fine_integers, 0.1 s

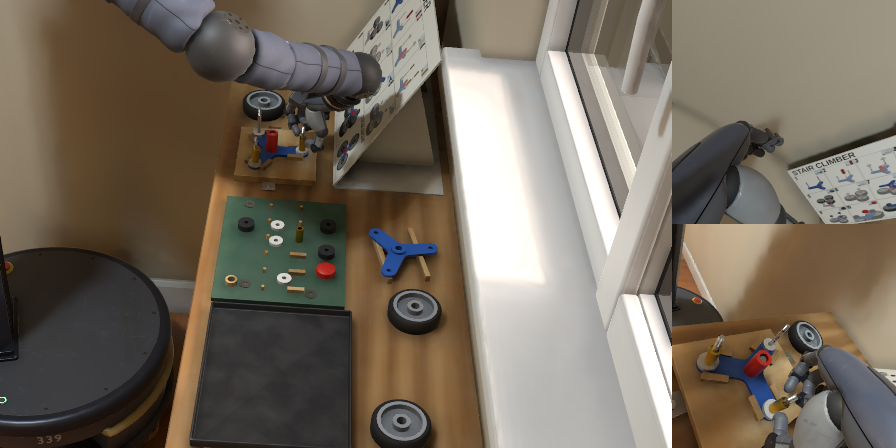R 492 -167 797, -4 3 -100, -34 94 4, 13, tips 18 27 106, 18 66 108, 6 44 74, -10 41 64, -22 40 58. L 610 -23 1314, 0 0 -100, -100 0 0, 96, tips 15 12 123, 21 -106 124, 4 -106 125, -13 -107 122, -28 -104 102. Camera 111 -1605 1815, 24 74 -63, 97 -24 8
49243,-16699,79747,5403,-30591,-516,1313,1780,2680,10588,1767,6629,10831,584,4358,7361,-976,4067,6364,-2179,4000,5751,61047,-2292,131401,22219,-22203,-24,9600,1505,1198,12309,2109,-10566,12424,398,-10619,12530,-1253,-10689,12154,-2814,-10437,10222

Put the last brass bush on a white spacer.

49067,-17487,82528,5414,-30601,-517,1342,1774,2688,10582,1765,6624,10825,576,4370,7387,-975,4064,6508,-2166,4004,5844,61031,-2284,131413,22220,-22204,-19,9600,1505,1198,12309,2109,-10566,12424,398,-10619,12530,-1253,-10689,12155,-2814,-10437,10222
